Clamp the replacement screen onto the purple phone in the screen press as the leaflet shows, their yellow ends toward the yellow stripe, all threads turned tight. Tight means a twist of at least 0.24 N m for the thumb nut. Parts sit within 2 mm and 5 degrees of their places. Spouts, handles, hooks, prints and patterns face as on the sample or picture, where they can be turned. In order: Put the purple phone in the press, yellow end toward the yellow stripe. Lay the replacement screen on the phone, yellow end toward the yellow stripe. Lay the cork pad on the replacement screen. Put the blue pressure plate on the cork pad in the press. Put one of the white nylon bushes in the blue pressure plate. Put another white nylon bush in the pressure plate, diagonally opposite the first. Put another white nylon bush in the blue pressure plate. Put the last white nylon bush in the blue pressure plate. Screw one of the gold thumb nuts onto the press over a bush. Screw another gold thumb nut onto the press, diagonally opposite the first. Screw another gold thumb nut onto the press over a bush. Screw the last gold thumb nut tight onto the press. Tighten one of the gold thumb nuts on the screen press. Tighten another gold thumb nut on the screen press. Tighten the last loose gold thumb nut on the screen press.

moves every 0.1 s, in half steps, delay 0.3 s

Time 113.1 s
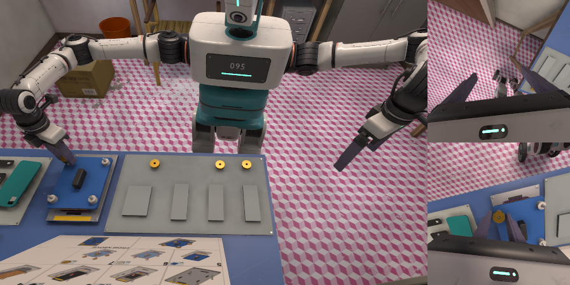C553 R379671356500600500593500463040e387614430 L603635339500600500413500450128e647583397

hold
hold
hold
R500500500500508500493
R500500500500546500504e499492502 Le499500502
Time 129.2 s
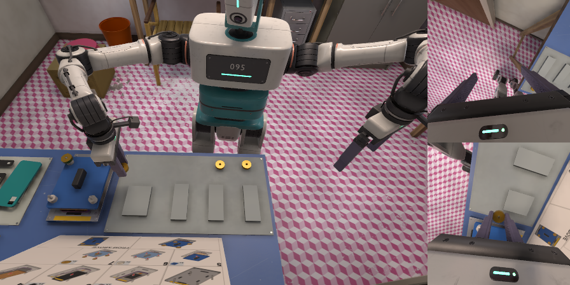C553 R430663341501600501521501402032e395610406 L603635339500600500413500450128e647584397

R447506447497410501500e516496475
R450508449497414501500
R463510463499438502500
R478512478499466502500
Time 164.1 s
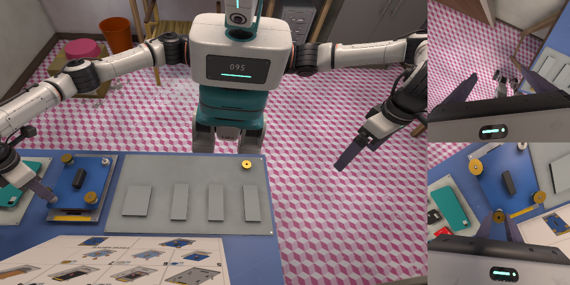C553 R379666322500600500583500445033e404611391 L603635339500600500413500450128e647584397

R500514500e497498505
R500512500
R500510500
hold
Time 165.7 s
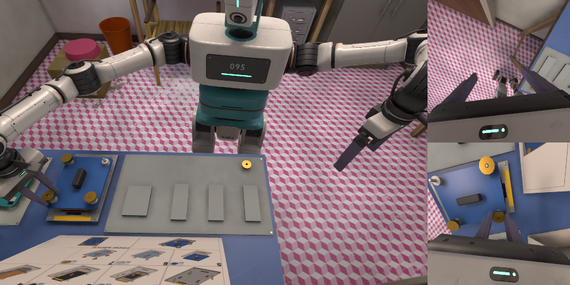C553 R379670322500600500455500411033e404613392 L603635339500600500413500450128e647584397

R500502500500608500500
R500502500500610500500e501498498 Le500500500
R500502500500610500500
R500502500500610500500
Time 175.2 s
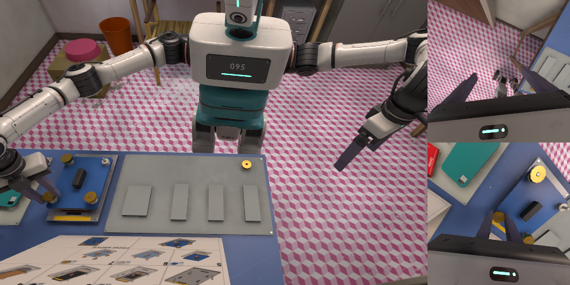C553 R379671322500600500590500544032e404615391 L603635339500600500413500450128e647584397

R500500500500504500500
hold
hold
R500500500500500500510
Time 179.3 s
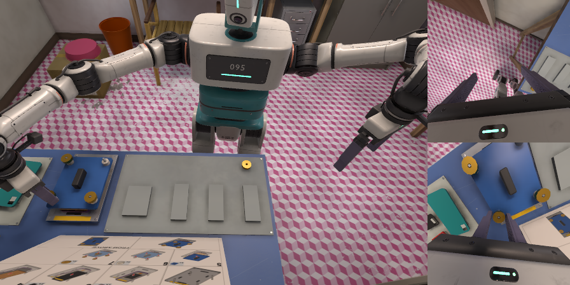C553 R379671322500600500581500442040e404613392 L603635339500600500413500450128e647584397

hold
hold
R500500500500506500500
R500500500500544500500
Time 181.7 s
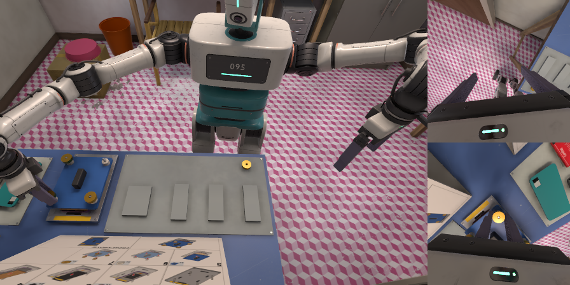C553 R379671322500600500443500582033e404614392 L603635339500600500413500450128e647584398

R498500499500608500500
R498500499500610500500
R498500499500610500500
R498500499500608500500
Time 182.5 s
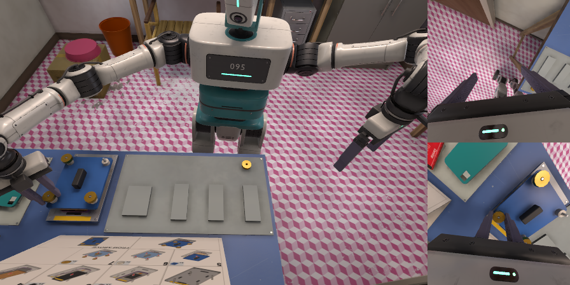C553 R379671322500600500585500553033e404616392 L603635339500600500413500451128e647583397

hold
R500500500500504500500
hold
hold
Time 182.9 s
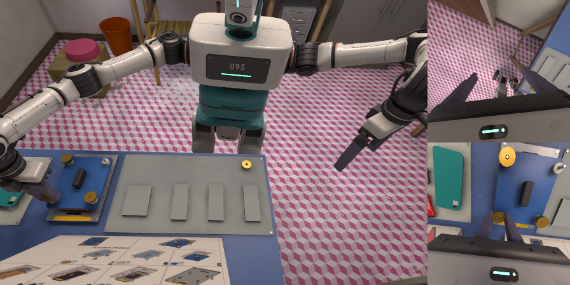C553 R379671322500600500600500497033e404615392 L603635339500600500413500450128e647583397

R500500500500500500510
R500500500500500500507
hold
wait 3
R500500500500492500500
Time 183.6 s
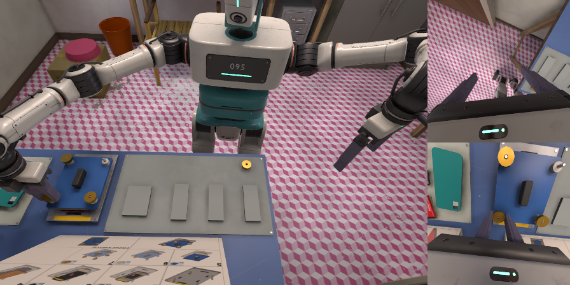C553 R379671322500600500600500496040e404615392 L603635339500600500413500450128e647583397

R500500500500454500500
R500500500500412500500
R500500500500392500500
R500500500500388500500
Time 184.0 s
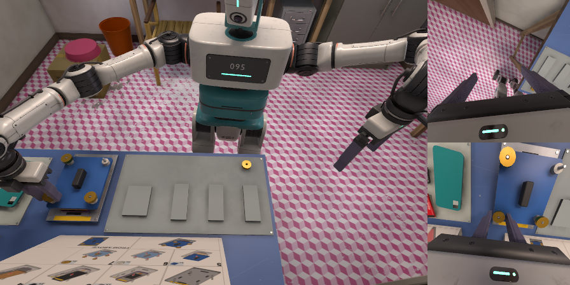C553 R379671322500600500600500503040e404615392 L603635339500600500413500450128e647583397

R500500500500388500500e500492500 Le500500500
R500500500500390500500
R500498500500390500500
R500500500500388500500
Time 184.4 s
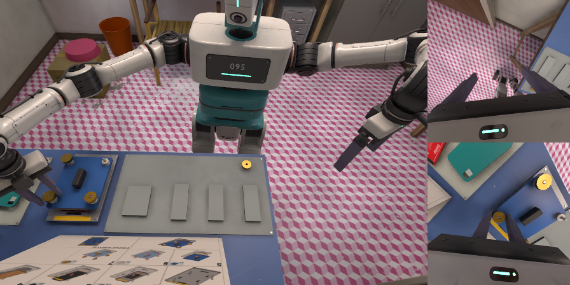C553 R379671322500600500568500573040e404616392 L603635339500600500413500450128e647583397

R500500500500388500500
R500500500500390500500
R500500500500390500500e502494501
R500500500500388500500
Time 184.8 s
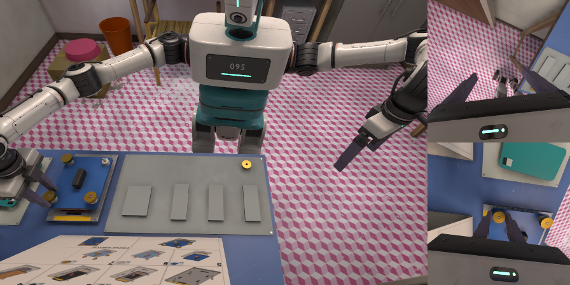C553 R379671322500600500502500600040e404615392 L603635339500600500413500450128e647583397

R500500500500388500500
R499500502502390501500
R500500500500390500500
R500500500500388500500e500494500
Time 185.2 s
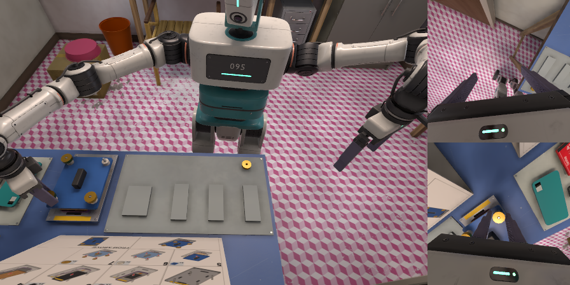C553 R379671321500600500421501561040e404614392 L603635339500600500413500450128e647583397

R500500500500388500500
R500500500500396500500
R500500500500436500500
R500500500500478500500
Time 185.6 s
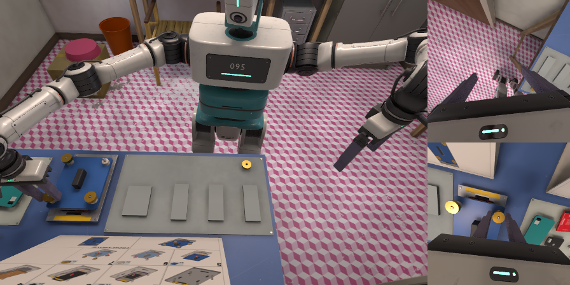C553 R379671322500600500402500482040e404614392 L603634339500600500413500451128e647583397

hold
R500500500500500500489
hold
hold
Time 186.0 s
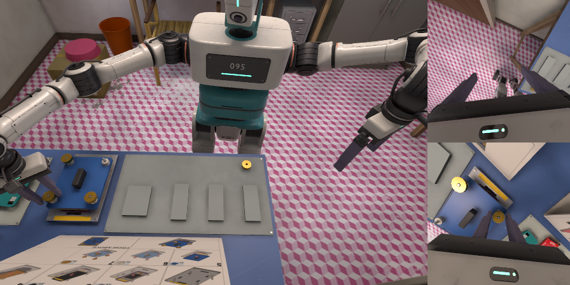C553 R379671322500600500416500446040e404614392 L603635339500600500413500450128e647583397

hold
R500500500499508502500
R500500500499542502496
R500500500500580500500
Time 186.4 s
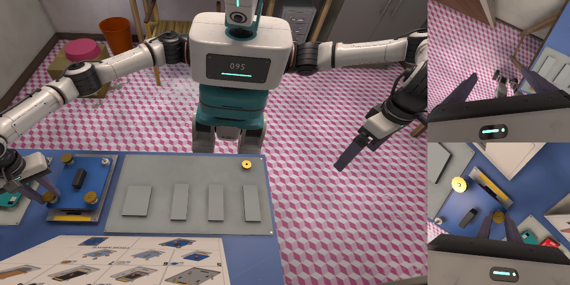C553 R379671322500600500416500446032e404614392 L603635339500600500413500450128e647583397

R500500500500598500500
R500500500500602500500e502494501
R500500500500604500500
R500500500500604500500
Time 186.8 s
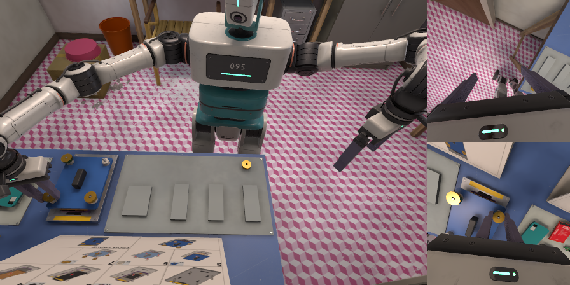C553 R379671322500600500401500483032e404614392 L603635339500600500413500450128e647583397

R500500500500602500500
R500500500500602500500
R500500500500602500500
R500500500500602500500
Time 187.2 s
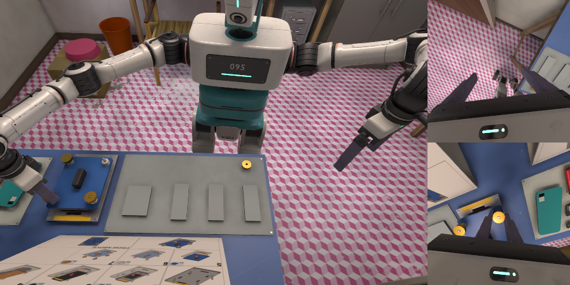C553 R379671322500600500413500549032e403614392 L603635339500600500413500450128e647584397

R500500500500602500500e502494497
R500500500500602500500
R498500499500602500500
R500500500500602500500
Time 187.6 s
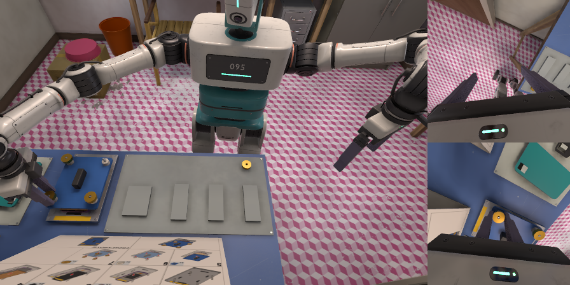C553 R379671322500600500480500598032e404615392 L603635339500600500413500450128e647584397

R500500500500604500500
R500500500500604500500
R500500500500602500500
R500500500500594500500e501496498 Le500500500
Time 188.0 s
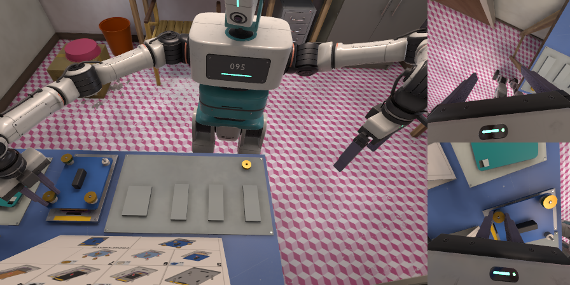C553 R379671322500600500553500585032e404615392 L603635339500600500413500450128e647583397

R500500500500560500500
R500500500500522500500
hold
hold
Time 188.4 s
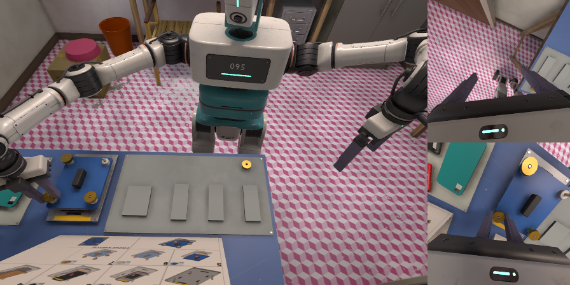C553 R379671322500600500596500530032e404615392 L603635339500600500413500450128e647583397

R500500500500500500512
hold
hold
hold
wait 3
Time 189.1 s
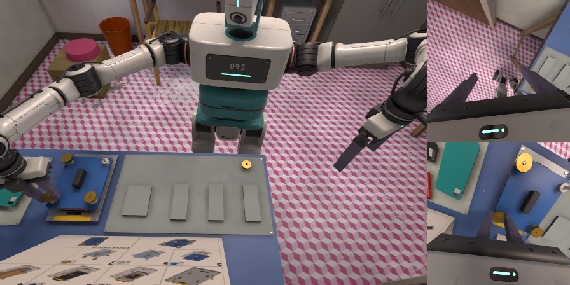C553 R379671322500600500597500525032e404615392 L603635339500600500413500450128e647583397

hold
R500486500
R502472501500498500500
R518464505500490500500
R538464510500478500500
R566476517500464500500
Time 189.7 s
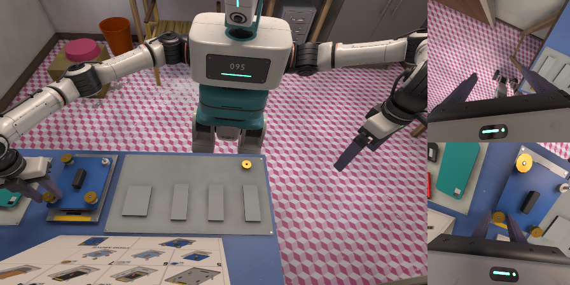C553 R379670322500600500597500525044e404615392 L603635339500600500413500450128e647583397

R590490523501452498500
R601500529503446499500e482508529
R603502528501444498500e485504523
R603502528501444498500
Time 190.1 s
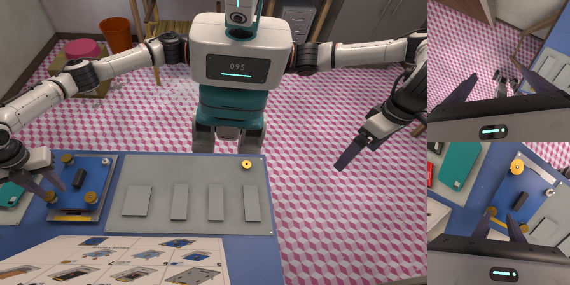C553 R387663323500600499591501541044e401614396 L603635339500600500413500450128e647583397

R603502528501444498500
R604500526501444498500
R604500526503444499500
R606500527503444499500
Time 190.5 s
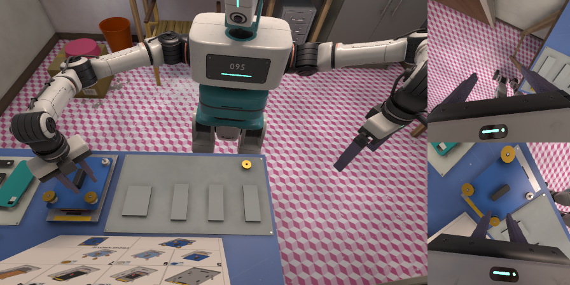C553 R409663329499600499567501574044e397616401 L603635339500600500413500450128e647584397

R604502526501444498500
R604502526502444497500e517494473
R603500525501444498500e520480472 Le500500500
R602500527501444498500e525482468
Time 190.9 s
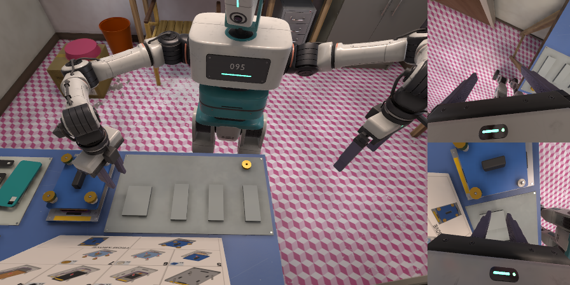C553 R432663335499600500531501595044e399617399 L603635339500600500413500450128e647583397

R603500528501444498500e535494458
R604500526501446498500e542492455
R604500526501446498500e542476457
R602500527501444498500e551476455
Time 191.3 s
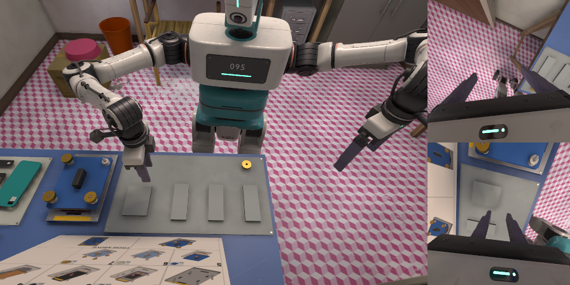C553 R454663341499600500488500599044e403614392 L603635339500600500413500450128e647584397

R602500527501444498500
R602502527501446498500
R603500525500446500500
R603504525500444500500
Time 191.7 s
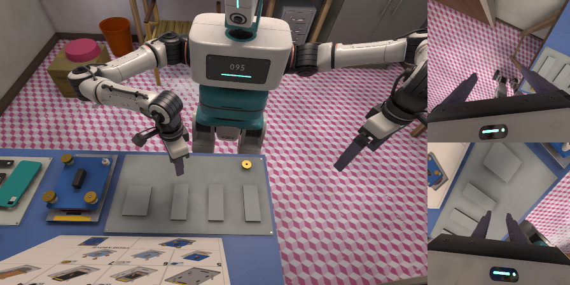C553 R474663346500600500454500589044e413611382 L603634339500600500413500450128e647584397

R603506525501444498500
R602510527501446498500
R602514527501446498500
R600524526498444499500
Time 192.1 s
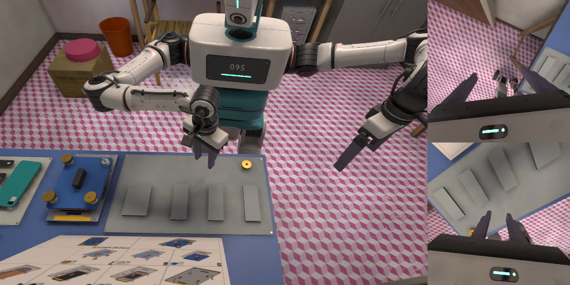C553 R499664352499600500418499557044e429610372 L603635339500600500413500450128e647584397

R595534523498446499500
R579546519501452498500e570516489
R558556514501460498500
R532550509499474497500
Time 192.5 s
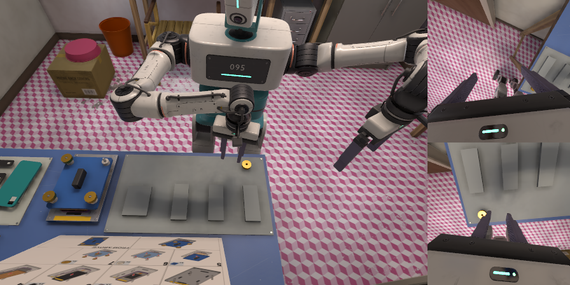C553 R522667358499600500402499519044e448612365 L603635339500600500413500450128e647584397

R511538504
R500518500
R498506499
hold
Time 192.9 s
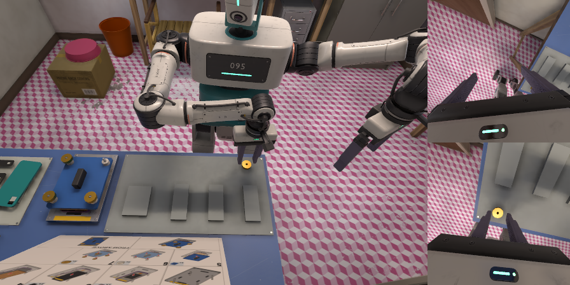C553 R534677361499600500400499490044e460616363 L603635339500600500413500451128e647583397

R500500500500500500500
hold
R502504501
R502510501
R500518500
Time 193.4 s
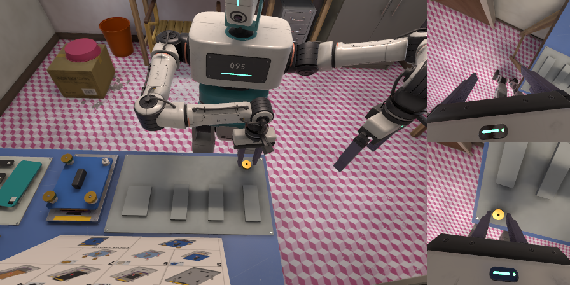C553 R535680361500600500401500488044e460618363 L603635339500600500413500450128e647583397

R500520500
R500518500
R500512500
R500506500
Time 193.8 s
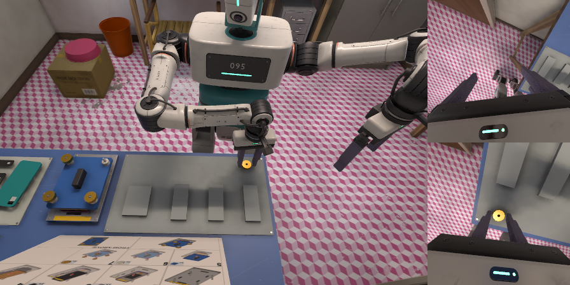C553 R535683362500600500401500488044e460619363 L603635339500600500413500450128e647583397

hold
R500500500500500500485
hold
hold
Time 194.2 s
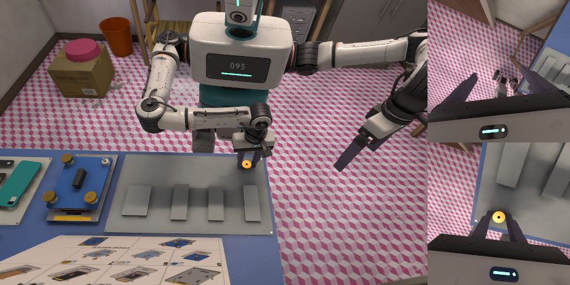C553 R535685362500600500401500488044e460621363 L603635339500600500413500450128e647583397

hold
hold
hold
R500500500500500500493
R500500500500500500504
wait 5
R500484500
R497466498500494500500
R482446499500476500500
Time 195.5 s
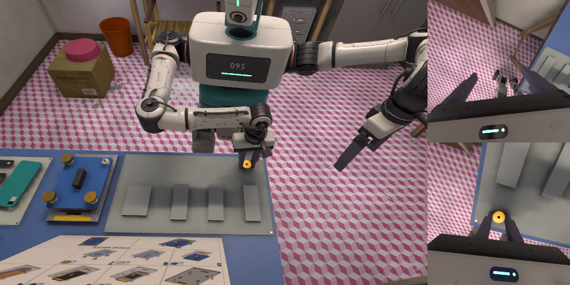C553 R535685362500600500401500488034e460621363 L603635339500600500413500450128e647583397

R466432499500456500500
R440432496500440500500
R418444495502432501500
R402458495502430501500e413480520
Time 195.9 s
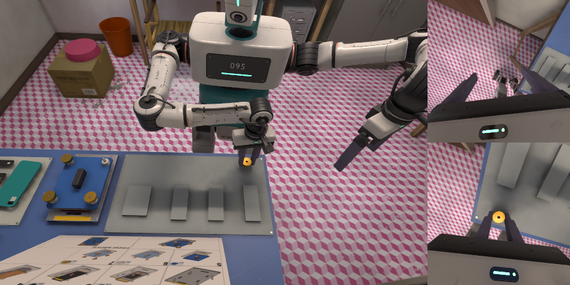C553 R534679361500600500402500480034e459617363 L603635339500600500413500450128e647583397

R393470495499428502500e400470531
R390480496499428502500e400474540
R390486496502428501500e403492546
R388494495502428501500
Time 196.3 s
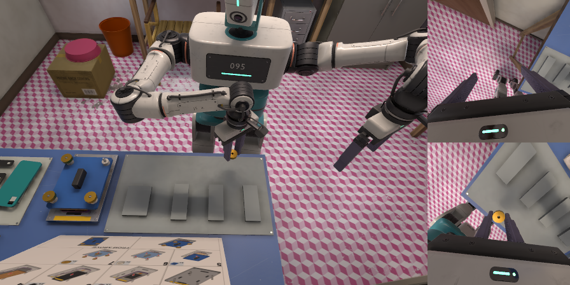C553 R517666361501600500422501437034e443612366 L603635339500600500413500450128e647584398

R389496493501428503500
R389498493499426502500
R390500496499426502500
R388500495499428502500
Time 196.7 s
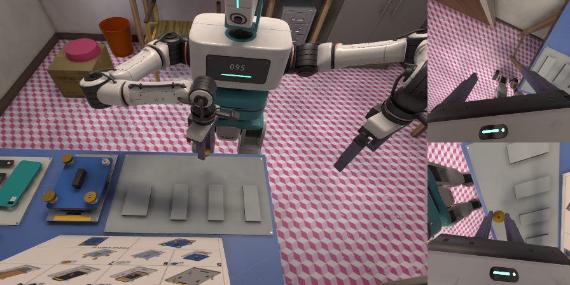C553 R493663360501600500466500406034e421610377 L603635339500600500413500450128e647584398

R391500494501428503500
R391500494501428503500e446502575
R389500493500426500500
R388500495500426500500
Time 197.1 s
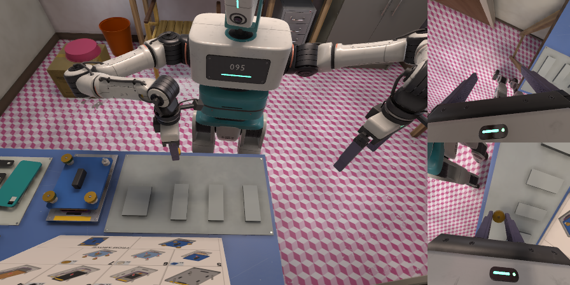C553 R469663359501600500520499402034e404614392 L603635339500600500413500450128e647584398

R388502495499426502500
R391502494499426502500
R391504494499428502500
R394506493499428502500
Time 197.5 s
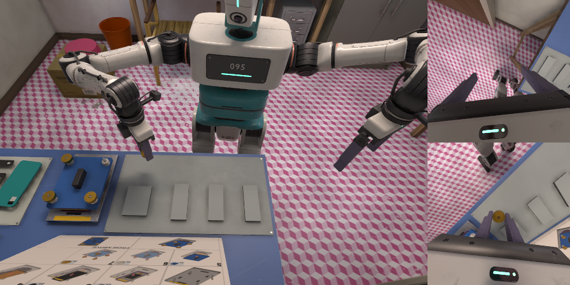C553 R445663357501600500568500426034e393615409 L603635339500600500413500450128e647584398

R404508495499432502500
R430510498499452502500
R460510498500472500500
R483506497500486500500
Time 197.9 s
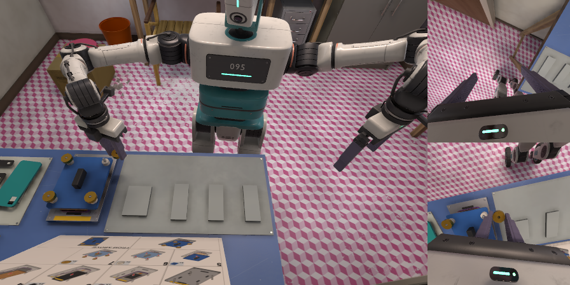C553 R421664356501600500596499471034e389616421 L603635339500600500413500450128e647584398

hold
R500500500
hold
R500500500
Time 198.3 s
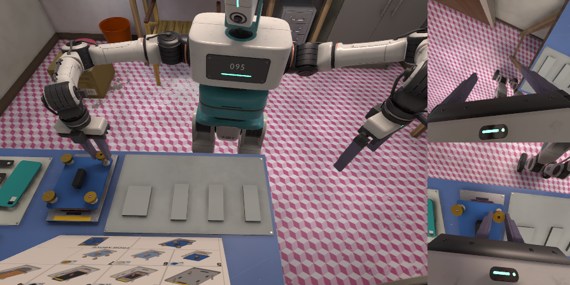C553 R410666356501600500600499496034e388617425 L603635339500600500413500450128e647584398

R501502498
R501506498
R501510498
R500512500
R500514500
R500514500
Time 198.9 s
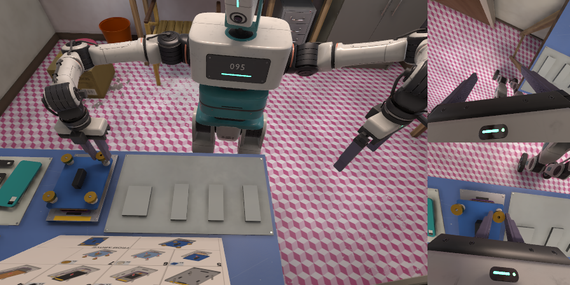C553 R410666356500600500600500496034e388617425 L603635339500600500413500450128e647583397

R500512500
R500510500
R500506500
hold
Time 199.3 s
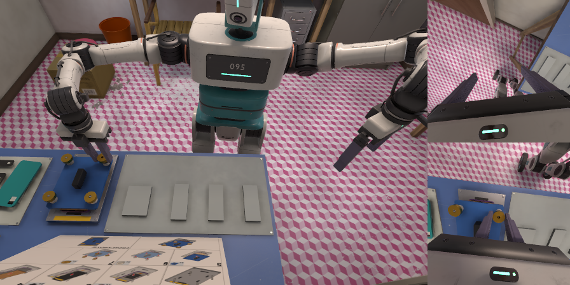C553 R410669355501600500600499496034e388617426 L603635339500600500413500450128e647583397

hold
R500504500500544500500
R500504500500590500500
R500504500500606500500e499496502
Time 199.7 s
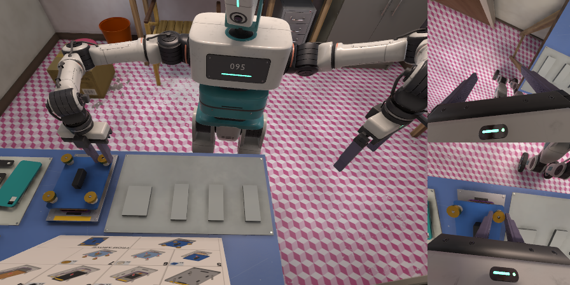C553 R410670356500600500600500496034e388618426 L603635339500600500413500450128e647583397

R500504500500608500500
R501504498500608500500
R501504498502608501500
R501504498500608500500
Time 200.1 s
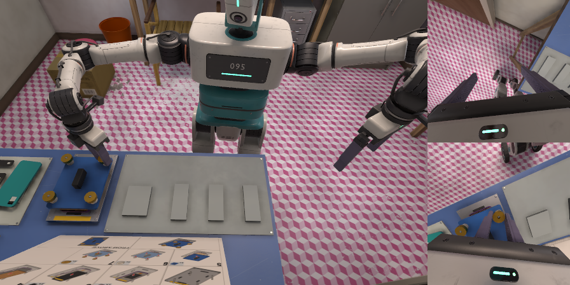C553 R410670356500600500579500439034e388617426 L603634339500600500413500451128e647583397

R501504498500608500500
R501504498502608501500e498496499
R501504498500608500500
R501504498500610500500
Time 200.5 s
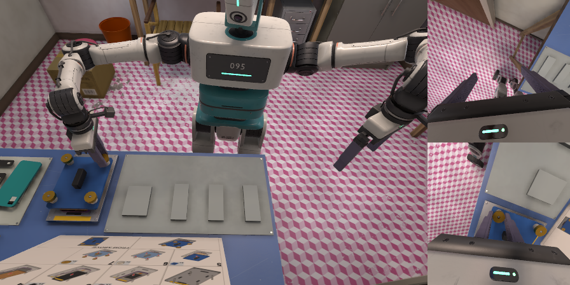C553 R410670356500600500511500401034e388618426 L603635339500600500413500451128e647583397

R501504498500610500500
R502504497500608500500
R502504497500608500500
R502504497500608500500
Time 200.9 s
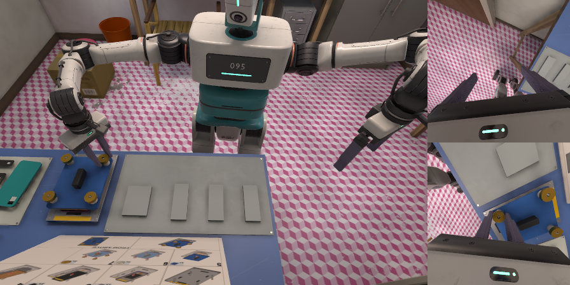C553 R410670356500600500436500424034e388617426 L603635339500600500413500450128e647583397

R500504496500608500500
R500504496500608500500e498496499
R499504497500608500500
R499504497500608500500
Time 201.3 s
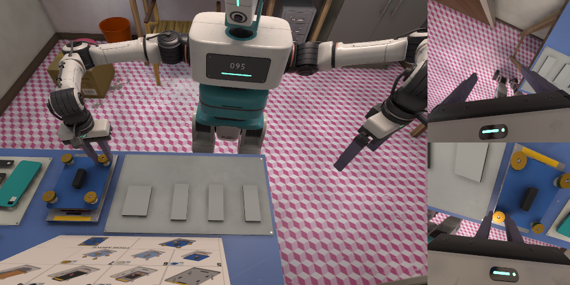C553 R410670356500600500400500493034e388618426 L603635339500600500413500450128e647583397

R499504497500608500500
R499504497500608500500
R499504497500608500500
R499504497500608500500
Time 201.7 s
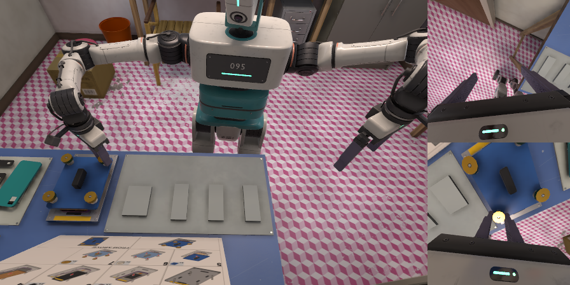C553 R411670356500600500426500567034e388617426 L603635339500600500413500450128e647583398

R499504497500608500500e499494502 Le499500502
R499504497500610500500
R499504497500610500500
R498504499500608500500
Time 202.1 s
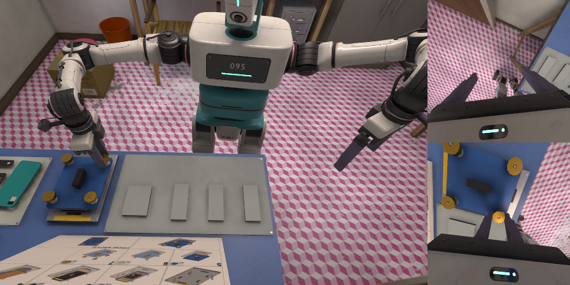C553 R411670356500600500497500600034e388618426 L603635339500600500413500450128e647583397

R498504499500600500500
R498504499500564500500
R498504499500524500500
hold
